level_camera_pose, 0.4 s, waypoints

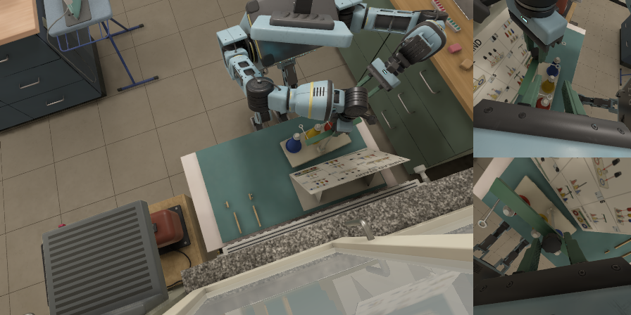R 312 982 414, -2 100 -1, -14 -1 -99, 42. L 389 908 516, -67 65 -37, -49 0 87, 38. Base. Camera 2037, -7 95 29, 100 7 0
R578746353498600499486499401042 L597727379433565463451500587038 B500500500

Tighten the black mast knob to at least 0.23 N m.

R578745353498600499565501424042
